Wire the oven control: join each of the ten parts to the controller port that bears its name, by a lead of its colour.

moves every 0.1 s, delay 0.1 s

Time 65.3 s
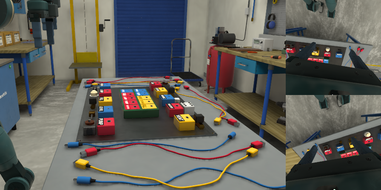C516 R424523460500600499495501600110e423480386 L406512528501600499496501600110e364443589

hold
B501501500
B502505498
B504509497
B507514495
B509518494
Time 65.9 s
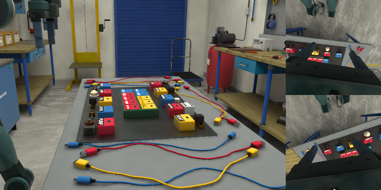C516 R425523462501600499496501600110e423480389 L407512530501600499496501600110e366443593

B510522492
B512526491
B514529490
B515531490
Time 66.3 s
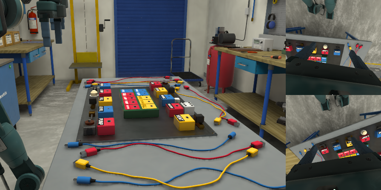C516 R429523470501600499499501600110e426480398 L413512539501600499499501600110e374443603

B516533489
B517535488
B518536487
B518537487
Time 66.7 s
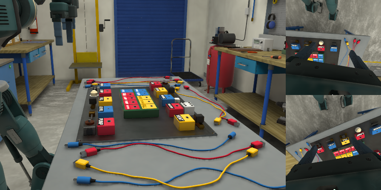C516 R436523482500600499502501600110e430480410 L422512552501600499502501600110e386443617

B517537488
B517536488
B517534488
B516532489
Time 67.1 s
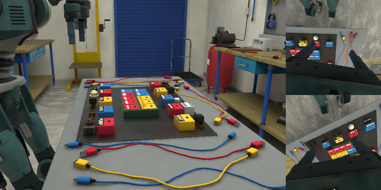C516 R443523495500600499506501600110e435480423 L432512565501600499506501600110e398443632

B514530490
B513527490
B511524491
B509520493
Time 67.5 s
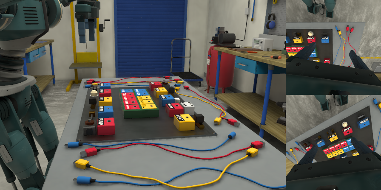C516 R450523505500600499509501600110e438480433 L441512575501600499509501600110e408443642

B508516495
B506512496
B503507498
hold
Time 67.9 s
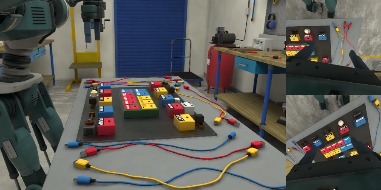C516 R453523510500600499511501599110e440480437 L445512580501600499511501599110e413443647

hold
hold
hold
hold
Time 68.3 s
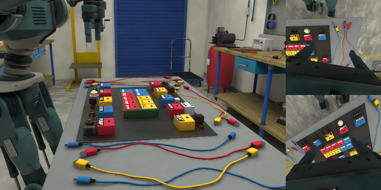C516 R453523510500600499511501599110e440480437 L445512580501600499511501599110e413443647

hold
hold
R497502485500508502460 L500500500500500500460
R495504469501516504460 L500500500500500500460
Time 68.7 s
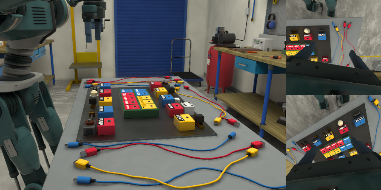C516 R453524507499600499515501599105e439480435 L445512580501600499511501599106e413443647

R493505457502518505460 L500500499500500500460
R492506452502518505460 L500500499500500500460
R492507451501518505460 L500500500500500500460
R492506451501518505460 L500500501500500500460
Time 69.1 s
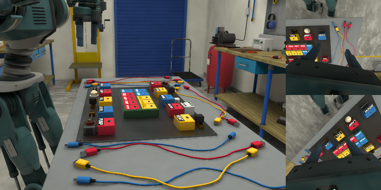C516 R449526487492600504542500591069e424485418 L445512580501600499511501599070e413443647

R492506450502518505466e453506468 L500500500500500500466
R492507450503518504500e450506472
R492506450503518504500e450505477
R492506450503519504500
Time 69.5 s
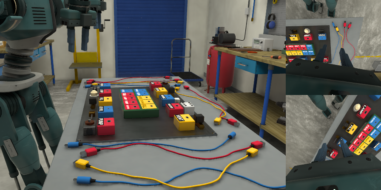C516 R446529465487599511566500575035e402488405 L445512580501600499511501599036e413443647

R492506450503519504500
R492507450503518504500
R493506451503518503500
R493506453504518502500
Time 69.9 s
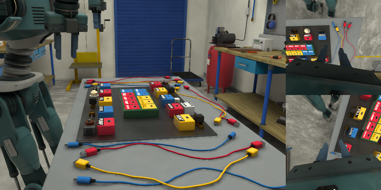C516 R442532443487597521584500553035e382490401 L445512580501600499511501599036e413443647

R494505460504518502500
R495504468504516502500
R498502482502510501500
hold
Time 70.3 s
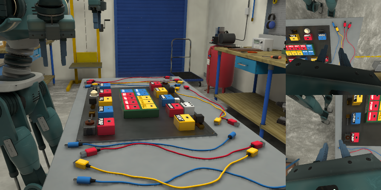C516 R440534429490595529594500533035e372490400 L445512580501600499511501599036e413443647

R500500500
hold
hold
L500500501
L501500503500499500500
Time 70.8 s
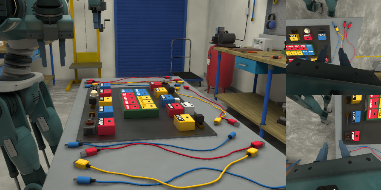C516 R440534429490595529594500533035e372490400 L445512580501600499511501599036e413443647

L502500505500498500500
L502500507500497500500e494501503
L503500509499496501500e492502505
L503500511499495501500e491504507
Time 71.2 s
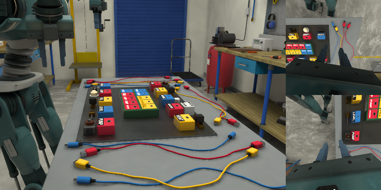C516 R440534429490595529594500533035e372491400 L446513583500600499507501600036e411444649

L504500514499494501500e490505508
L504501517499493501500e488506509
L503502518498492502500e487508510
L502503519498492502500e487510511
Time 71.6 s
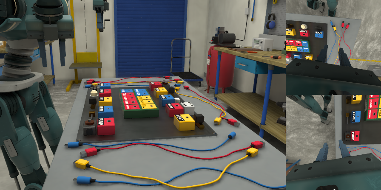C516 R440534429490595529594500533035e372491400 L447513589499600496497504600036e405447653

L502504520497492503500e487512512
L501505520496492503500e486513512
R500501500 L499507520496492504500e486515512
L498509519496492505500e487518513
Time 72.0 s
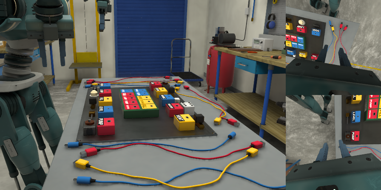C516 R440534429490595529594500533035e372490400 L448515598495599490485509598036e399453659

L498511518495492505500e488520512
L496513517494493506500e488521511
L495515515494494507500e490523512
L494517512493495507500
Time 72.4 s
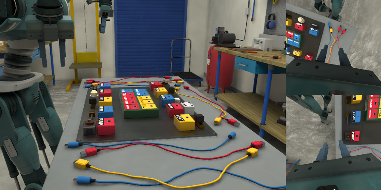C516 R440534429490595529594500533035e372491400 L447520606488597480472516595036e394464664

L493519509493496507500e495527509
L492521505493498508500e498528508
L491522502492499509500e501527506
L491523499492501510500e505528505
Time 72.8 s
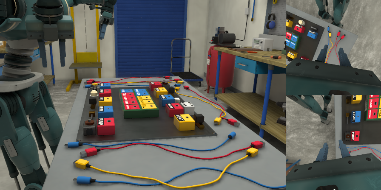C516 R440534429490595529594500533035e372491400 L443529609478592468466523591036e393476668

L491523496493502510500e508529504
L491523493494504509500e510530503
L490522490494506509500e514527501
L490521489495507510500
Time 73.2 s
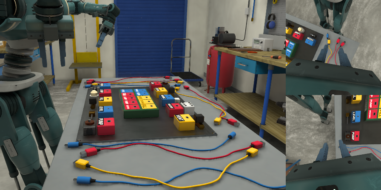C516 R440534429490595529594500533035e372491400 L440539607463584460466528590036e397488669

L490520489496508510500
Re501500500 L490520488497508509500e519519496
L489518489497509509500e520514495
L489517489498511509500e524512493
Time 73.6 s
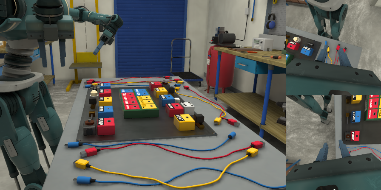C516 R440534429490595529594500533035e372491400 L435548602447575461473529592036e405497667

L489516491500512509500e524512492
L491514494502512507500e524509491
L491512497503512507500e523505491
L492510499503511507500e522501491
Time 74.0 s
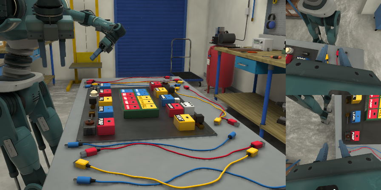C516 R440534429490595529594500533035e372491400 L431555598431567472487526596036e416501663

L493509501504510506500e521500490
L494508503505510505500e520498490
L495507506505510505500e519496490
L497506508506510504500e519493490
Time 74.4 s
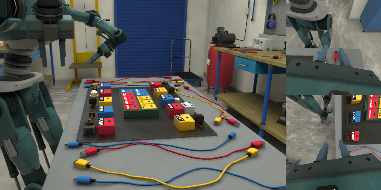C516 R440534429490595529594500533035e372490400 L428559599422562489500519598036e425500659

L498504508506509503500e517494490
L498502509506507503500e514494491
L499502509506506503500e512492493
L500501509506506503500e512494492
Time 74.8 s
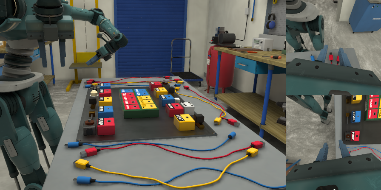C516 R440534429490595529594500533035e372491400 L427560603418558504512510599036e432497655

L501500509505506502500e509494494
L501500508504505501500e508494494
L500500507504503501500e506493496
L500500506503502501500e505495496
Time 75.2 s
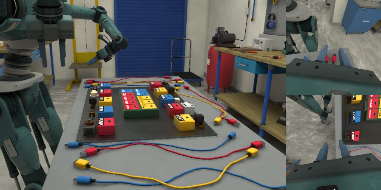C516 R440534429490595529594500533035e372491400 L427560606418555514519504598036e435495653

L501500504502502501500
hold
L500500501501500500500
hold
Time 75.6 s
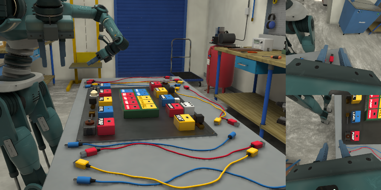C516 R440534429490595529594500533035e372491400 L427560608417553518522501598036e436493652

hold
R501500500502508501500 L500511500
R501500500504515502500 L500523500
R501499500505517501500 L499528499
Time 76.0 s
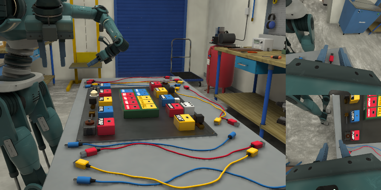C516 R440534429492594532597501522035e371491400 L427565608417553518521500598036e437495651

R500499500505517501500 L500528499500501500500
R500500500505518500500 L500525500
R501500500505518500500 L500520500e506505494
R500500500505517500500 L500511500
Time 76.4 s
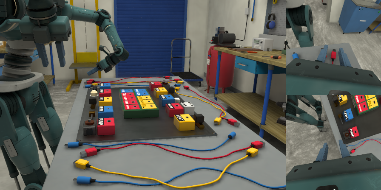C516 R440534429502591540600500495035e365490401 L427576608417553519522500597036e441500647

R500500500505517499500
R501499500505517499500
R501499500505517499500
R501500499504517499500e482502503
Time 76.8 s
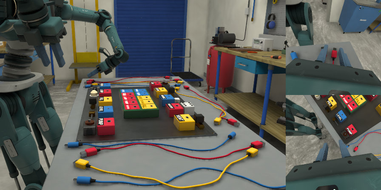C516 R441533429513589545596500472035e360490402 L427577608417553519522500597036e441500647

R500500500504517498500
R500499500504517497500
R500500500505517498500
R501500499505517498500
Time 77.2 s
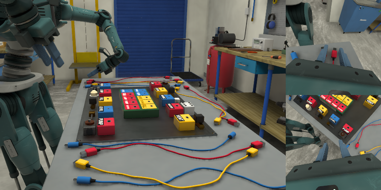C516 R441533429529584545584501445035e350490404 L427577608417553519522500597036e441500647

R501500499503516497500e482502506
R500500500502510498500
hold
hold
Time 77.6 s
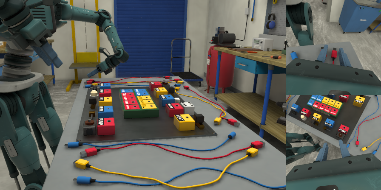C516 R441533429538582543574501433035e345491406 L427577608417553519522500598036e441500647

hold
hold
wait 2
L501509504500500500494
L502517508
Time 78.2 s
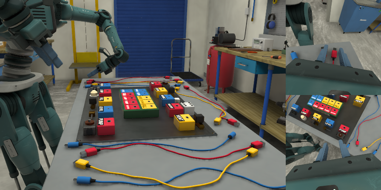C516 R441533429538582543574501433035e345491406 L427577608417553519522500597034e441501647

R500500500 L502517506
L501514503
L501510501
L500507500
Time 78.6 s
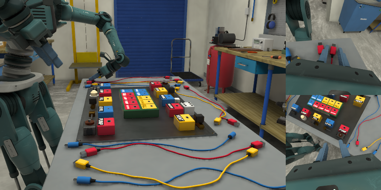C516 R441533429538582543574501433035e345491406 L428584611417553519522500598030e442504645

L500503500500500500470
hold
hold
hold
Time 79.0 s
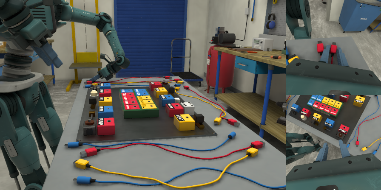C516 R441533429538582543574501433035e345491406 L428585611417553519522500598019e442505645

hold
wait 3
L500487497498498492500
L502474493497496484500
L505466485496495482500
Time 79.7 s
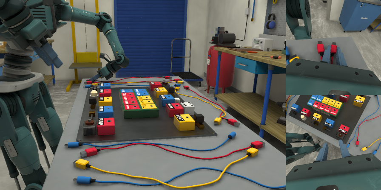C516 R441533429538582543574501433035e345491406 L428581610422560516520500598018e437499651

L509465477497495482500
L513468469497495482500e494479506
L515472463497496483500e504483497
L516477459498496482500e511487491
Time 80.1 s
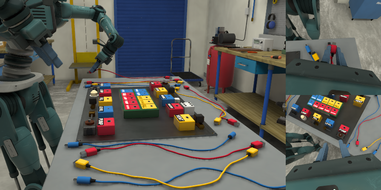C516 R441533429538582543574501433035e345490406 L433567598441580508513500599018e434491654

L517481457498495482500
L518485456498495482500
L518488455498496482500
L519491455499496482500
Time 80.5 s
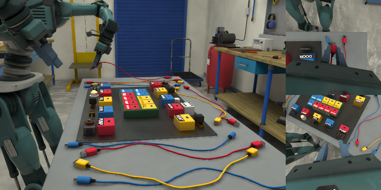C516 R441533429538582543574501433035e345490406 L439559582462592503507499600018e439487649

L519493454499495481500e528487464
L519496453499495481500e528487460
L519498454499496482500e526489455
L520500454500496482500
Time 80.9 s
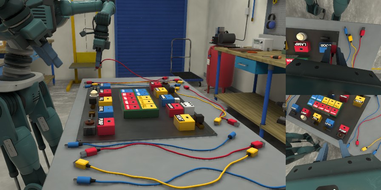C516 R441533429538582543574501433035e345490406 L449556559492600501500499600018e455481628

L520502454500496481500
L519506454501496481500
L518510457501495481500
L516515464501495481500
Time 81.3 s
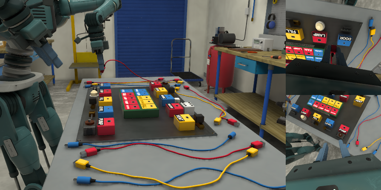C516 R441533429538582543574501433035e345490406 L456557541517599502494499600018e462479609

L513518472501496481500
L508520484502496481500
L504518494502496483500
L502510499501498489500
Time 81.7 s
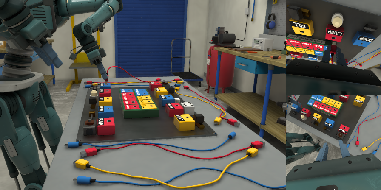C516 R441533429538582543574501433035e345490406 L462566527547588507486500599018e464485584

L501503500
hold
hold
hold
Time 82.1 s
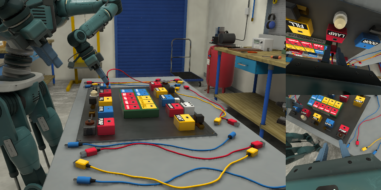C516 R441533429538582543574501433035e345490406 L462567527552585507485500599018e464485582

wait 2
L499504501501500500500
L498507501
L499508501
L500508500
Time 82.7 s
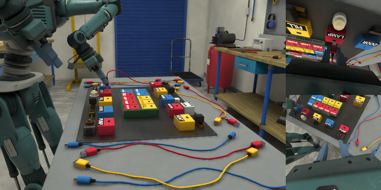C516 R441533429538582543574501433035e345490406 L462569527552585508485499599018e464487581

L500510500
L500513500
L499510501
hold
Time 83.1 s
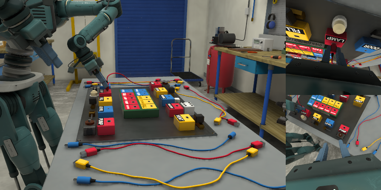C516 R441533429538582543574501433035e345490406 L462574527553584508485500599018e464489580

hold
L499510501
L499516501
L499514501
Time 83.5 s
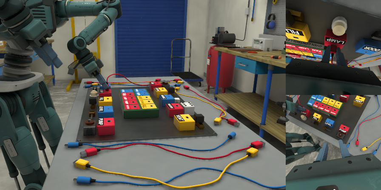C516 R441533429538582543574501433035e345490406 L462574527553584508485500599018e464490580

hold
hold
hold
hold
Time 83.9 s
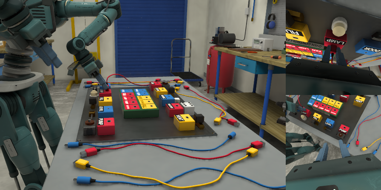C516 R440533429538582543574501433035e345490406 L462574527554583508485500599018e464490580

L500507501
L500500501
L499499501500500503500
hold
hold
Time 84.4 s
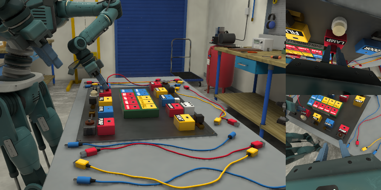C516 R441534429538582543574501433035e345490406 L462574527552585508485500599018e464490581

hold
L499499501501500500510
L499499501501500500507
hold
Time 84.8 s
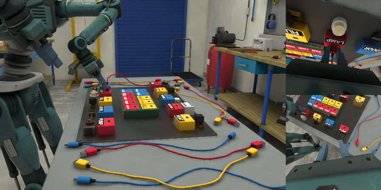C516 R441533429538582543574501433035e345490406 L462574528552585508485499599027e464490581

hold
L500498499
L500489500
L500479500500499501500
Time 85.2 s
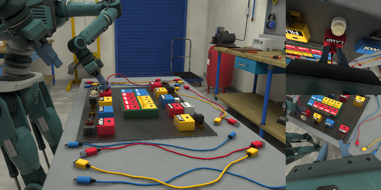C516 R441533429538582543574501433035e345490406 L462573527552585508485499599025e464488581

L500472500499496506500
L500468500498492511500
L500466500497491513500
L500464500496491513500
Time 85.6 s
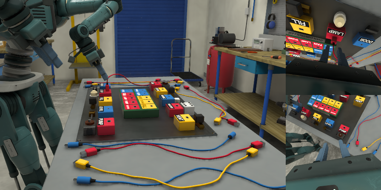C516 R441533429538582543574501433035e345490406 L461560527541591510477500597025e464481588

L500463500496491513500
L500464499496491513511
L501466499495491513500
L500469500495491513500
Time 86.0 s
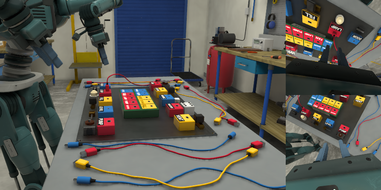C516 R441533429538582543574501433035e345490406 L461544527521597508465500594032e463476597

L500474500495491512500
L500479499495492511500
L500488500497495507500
L500497500499498502500
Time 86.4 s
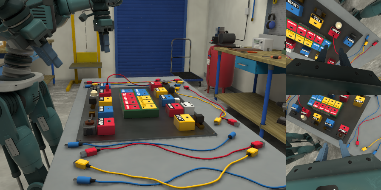C516 R441533429538582543574501433035e345490406 L461533527503600501453500588036e462475602

hold
hold
hold
hold
B503500505
